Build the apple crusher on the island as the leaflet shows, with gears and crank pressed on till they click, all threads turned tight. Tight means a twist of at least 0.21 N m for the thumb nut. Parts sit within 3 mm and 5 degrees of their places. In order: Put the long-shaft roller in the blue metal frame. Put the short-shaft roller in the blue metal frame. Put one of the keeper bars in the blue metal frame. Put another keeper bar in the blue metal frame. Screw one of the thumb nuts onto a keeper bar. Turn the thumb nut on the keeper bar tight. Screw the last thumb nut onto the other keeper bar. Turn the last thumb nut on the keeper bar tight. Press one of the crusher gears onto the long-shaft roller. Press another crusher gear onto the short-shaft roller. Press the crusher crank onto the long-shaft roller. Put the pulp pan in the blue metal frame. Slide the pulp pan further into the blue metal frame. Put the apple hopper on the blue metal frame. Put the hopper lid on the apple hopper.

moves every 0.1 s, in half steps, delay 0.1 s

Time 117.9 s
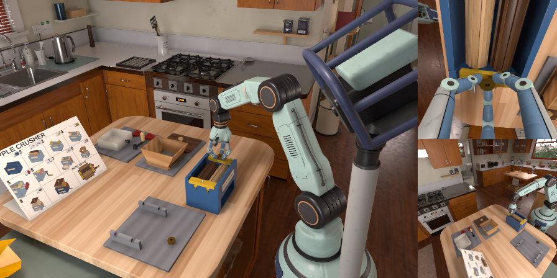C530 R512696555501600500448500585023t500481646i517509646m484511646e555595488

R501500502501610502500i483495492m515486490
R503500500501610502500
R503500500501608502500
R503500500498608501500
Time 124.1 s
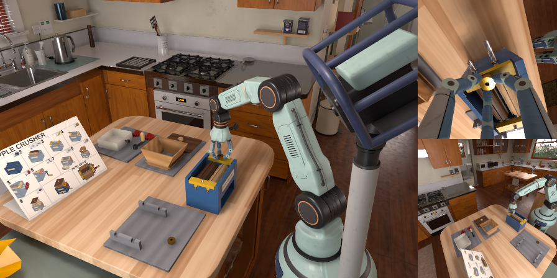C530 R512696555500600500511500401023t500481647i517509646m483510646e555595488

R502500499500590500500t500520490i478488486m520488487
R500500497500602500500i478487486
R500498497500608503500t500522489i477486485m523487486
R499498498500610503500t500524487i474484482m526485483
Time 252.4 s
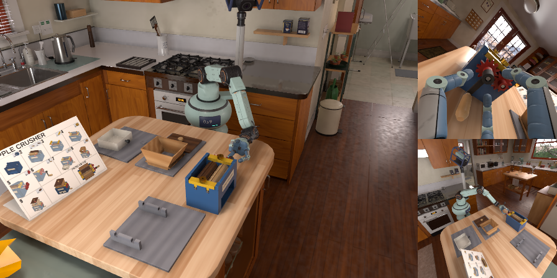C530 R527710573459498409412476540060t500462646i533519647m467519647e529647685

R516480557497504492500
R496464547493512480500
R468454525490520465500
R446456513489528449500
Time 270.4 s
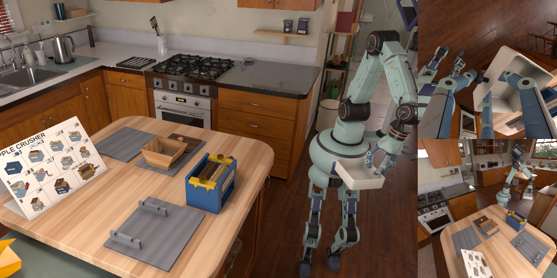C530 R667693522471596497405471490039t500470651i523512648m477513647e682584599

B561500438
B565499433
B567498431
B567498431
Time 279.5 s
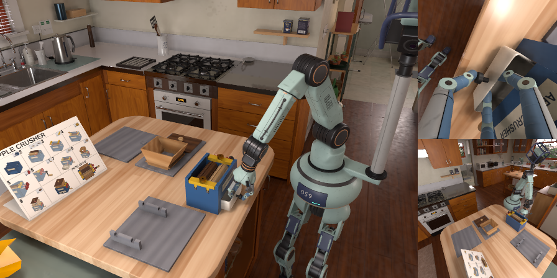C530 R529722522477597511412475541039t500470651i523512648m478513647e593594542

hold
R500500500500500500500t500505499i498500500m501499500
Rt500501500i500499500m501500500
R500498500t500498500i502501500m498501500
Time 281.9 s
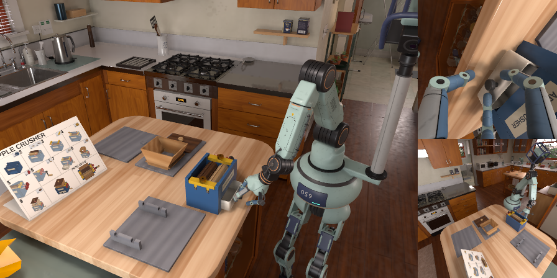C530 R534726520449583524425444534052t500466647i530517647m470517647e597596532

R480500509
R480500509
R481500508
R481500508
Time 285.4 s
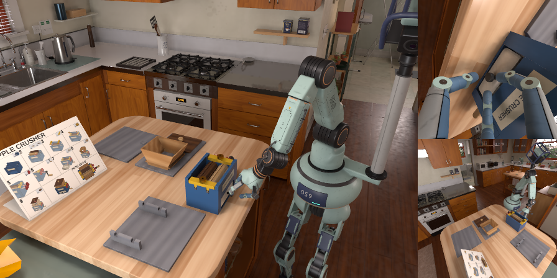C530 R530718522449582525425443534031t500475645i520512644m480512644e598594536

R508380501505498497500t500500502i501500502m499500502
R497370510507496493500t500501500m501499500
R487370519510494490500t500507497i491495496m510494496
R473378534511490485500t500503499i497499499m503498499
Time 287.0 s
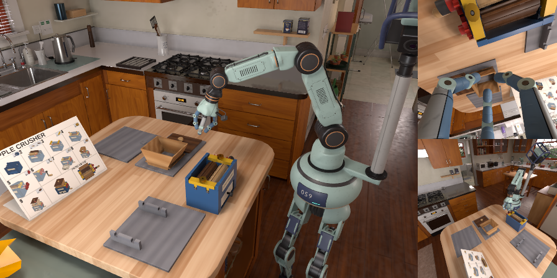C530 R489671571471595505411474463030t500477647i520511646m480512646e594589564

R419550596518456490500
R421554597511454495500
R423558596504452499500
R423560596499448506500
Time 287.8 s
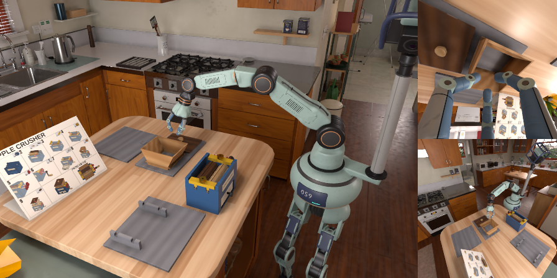C530 R457695611468594492455477414030t500477647i520511646m480512646e560620587

R468528527500486510500
R482514510
R496504501501498502500
hold
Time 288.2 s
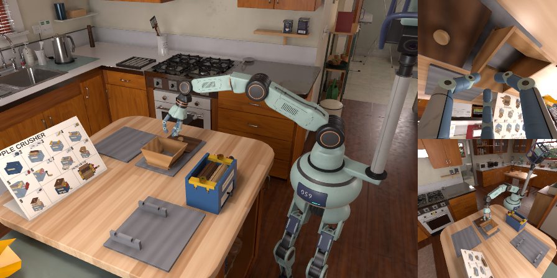C530 R451700617464592489465475410030t500477647i520511646m480512646e555630594

hold
hold
hold
hold
R500524503
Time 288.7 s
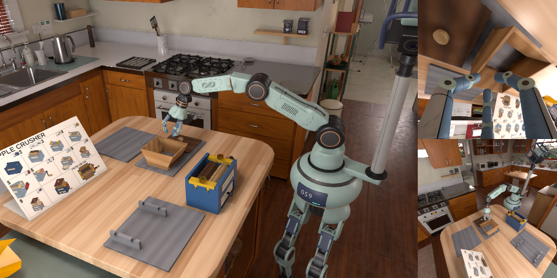C530 R451700617463592489465475410030t500477647i520511646m480512646e555630593

R499548506
R499562506
R498562504500502500500
R500548503
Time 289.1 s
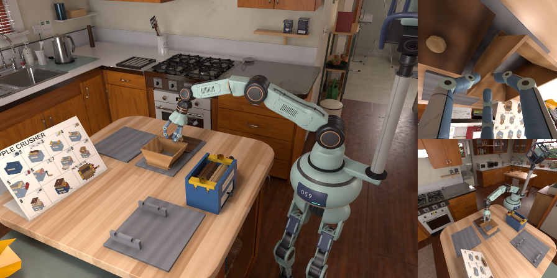C530 R451712618464592489465475410030t500477647i520511646m480512646e553634594

R501534502
R500524500
R500520500
hold
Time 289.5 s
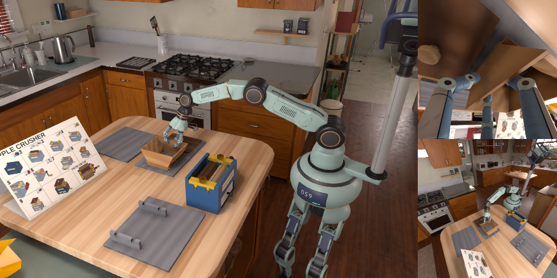C530 R451718618463592489464475410030t500477647i520511646m480512646e552636595

R500504500
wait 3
Rt500505500i497498501m504498501
hold
Rt500505500i496498500m504497500
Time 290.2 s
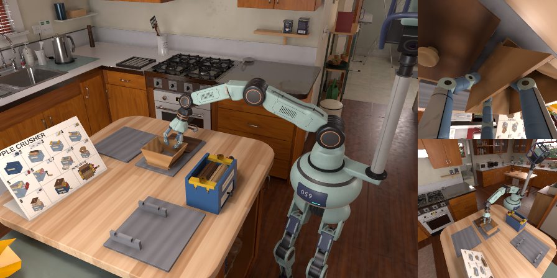C530 R451718618463592489464475410027t500479647i519511647m481511647e552636595

Rt500505500i495497500m505497500
Rt500505500i495497500m505497500
Rt500505500i495498500m505497500
Rt500505500i495497500m506497500
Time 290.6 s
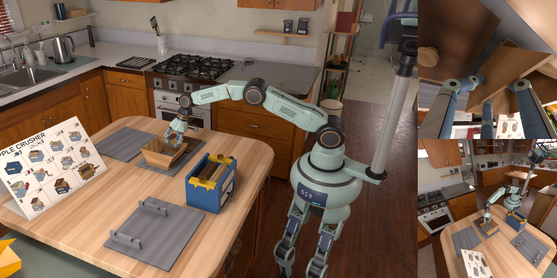C530 R451718618463592489464475410016t500485647i515508647m486508647e552636595

Ri495497500m506497500
Rt500500499i495497499m506496499
Ri494496499m507495499
Rt500500499i494496499
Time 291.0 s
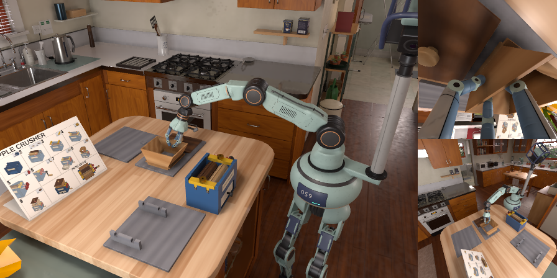C530 R451718618463592489464475410008t500486647i510506648m492506648e552636595

hold
Rt500506498i494496496m507494495
Rt500514493i484490488m517489487
Rt500521488i476486480m525484478
Rt500522487i475485479m526484477
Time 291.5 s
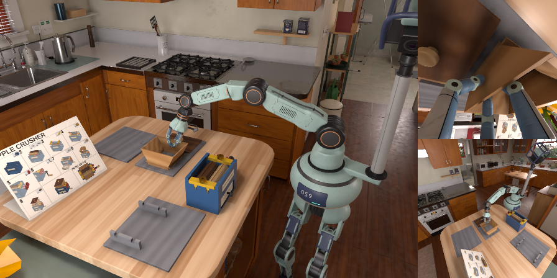C530 R451718618463592489464475410002t500486647i506504647m495504647e552636595

R500494500
R502484499m526484478
R502476499
R500472500
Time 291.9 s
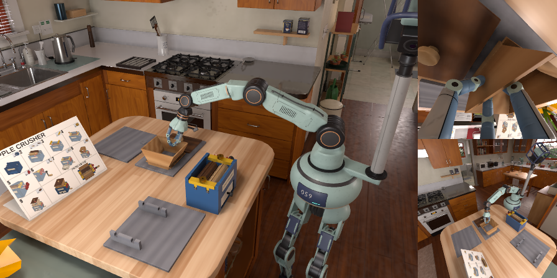C530 R451717618464593489464476410001t500487646i506504646m496504647e553635594

R500458497
R507436493
R520418476
R534404454
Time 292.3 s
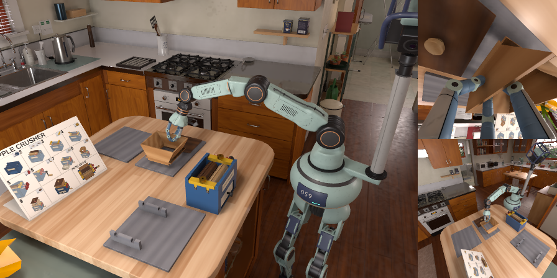C530 R452706617463593490464476410001t500487646i506504646m496504647e556627592

R549406434
R561414420
R570426415
R575432408497498500500
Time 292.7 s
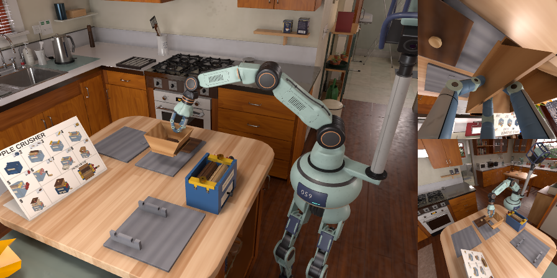C530 R463687602463592490464476410001t500487646i506504646m496504647e570607581

R578442409
R583448405
R584456404499498498500
R588460402
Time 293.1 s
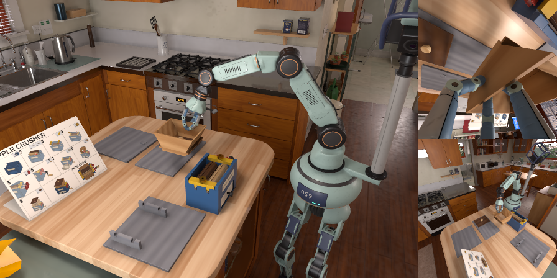C530 R477676584463592489465475410001t500487646i506504646m496504647e583595573

R589468404499498498500
R591478407
R587490412499498498500
R580506422
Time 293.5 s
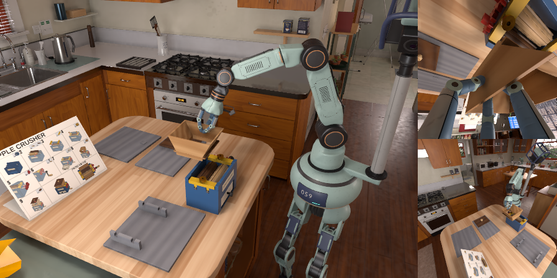C530 R498668561463592489466475409001t500487646i506504646m496504647e607584563

R561520440499498498500
R535530463
R516526484497498500500
hold
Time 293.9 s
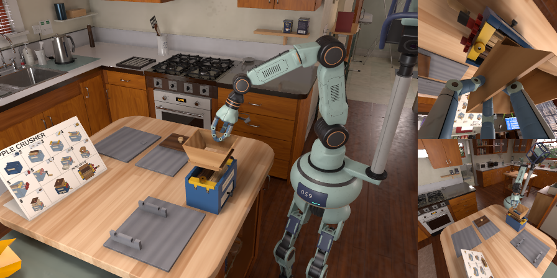C530 R509672551463592489467476409001t500487646i506504646m496504647e614583562

hold
R500498500
hold
hold
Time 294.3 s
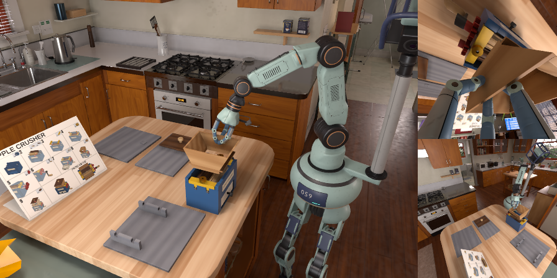C530 R510674550463592488467475409001t500487646i506504646m496504647e614583562

hold
hold
R498512501495502496500
R497526502491504494500
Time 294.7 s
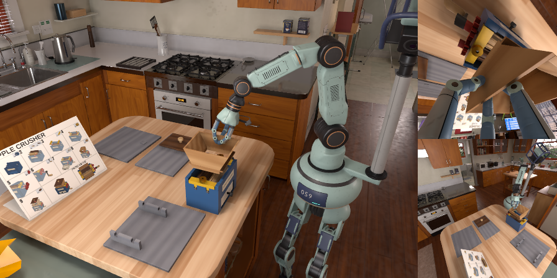C530 R510674550463592488467475409001t500487646i506504646m496504647e613583562

R497530502489504495500
R498524501489502495500
R500512500
hold
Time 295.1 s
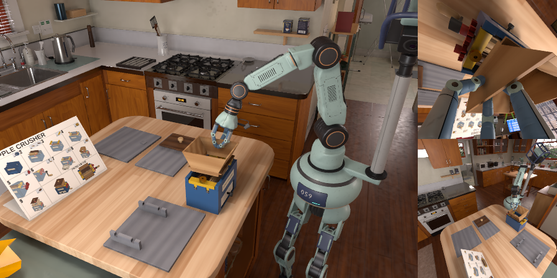C530 R509680550467593482464470412001t500487646i506504646m496504647e609584562

hold
hold
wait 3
R501502502
R501506502500498500500
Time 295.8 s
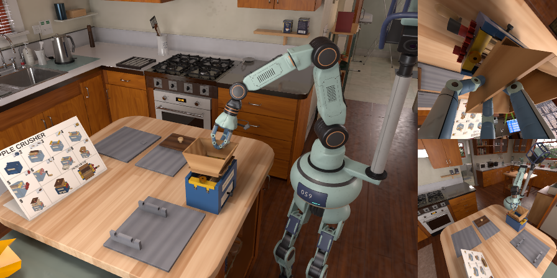C530 R509680550467593482464470412001t500487646i506504646m496504647e609584562

R501510502499498498500
R501510502
R500510503
R498510501
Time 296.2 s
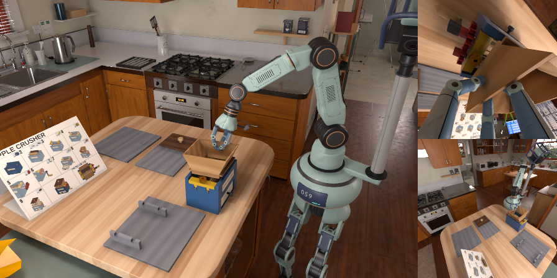C530 R509682551468593481464470412001t500487646i506504646m496504647e607584562

R498508501
R497504502
R495502503
R497502502
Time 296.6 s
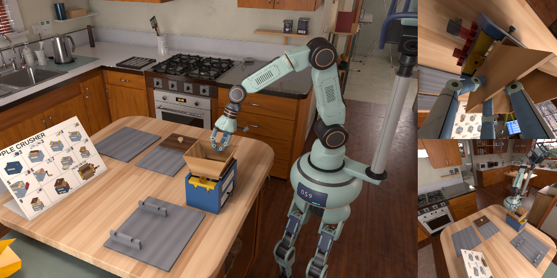C530 R509684551468593481464470412001t500487646i506504646m496504647e606585562

hold
R500500500
R502502499500500503500
R503502498502502506500
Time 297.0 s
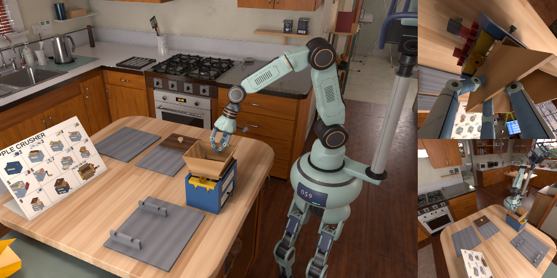C530 R508684551468593481464470412001t500488646i506504646m496504647e606585562

R505502497504502509500
R505504497504500509500
R506504498502500506500
R503500500501500504500m525483478
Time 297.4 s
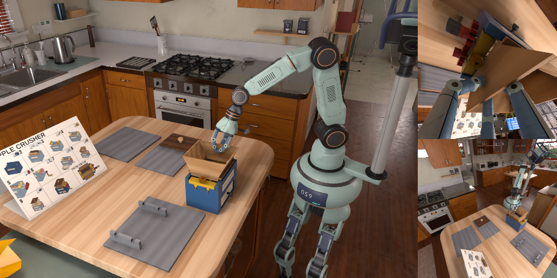C530 R509685551463592484465471411001t500487646i506504646m496504647e608584562

hold
hold
R500500500
R500502500
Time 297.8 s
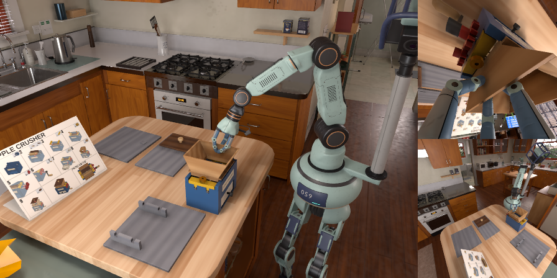C530 R509685551462591485466471411001t500487646i506504646m496504647e609584562

R500506500
R500506500497498500500
R502504499
R501502502
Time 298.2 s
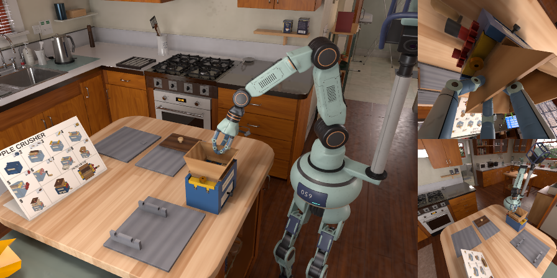C530 R509687550462591484466470411001t500487646i506504646m496504647e608584562

hold
hold
Rm526484478
R500502500500500500500m525484478
Rt500514493i484490487m517489486
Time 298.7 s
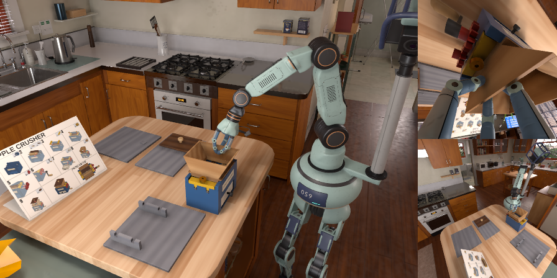C530 R510687551462591483466470411001t500488646i506504646m496504647e608584562

Rt500501498i499499496m500498495
Rt500492501i511505500m488505500
Rt500491501i512505501m486506500
Rt500491502i512505502m485505501
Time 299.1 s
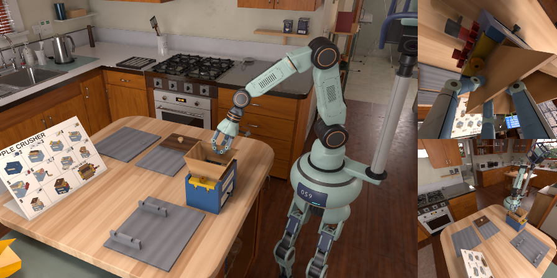C530 R510687550462591484466470411006t500486645i508506645m493506645e608584562

Rt500496501m491503501
Rt500499500i502501500m498501500
Rt500501500m501500500
hold
R502498499
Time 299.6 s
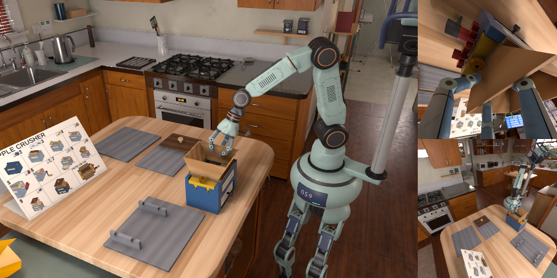C530 R510687551462591483466470411027t500479647i519511646m481511646e608584562

R503488498
R506478498
R509470496
R510460498
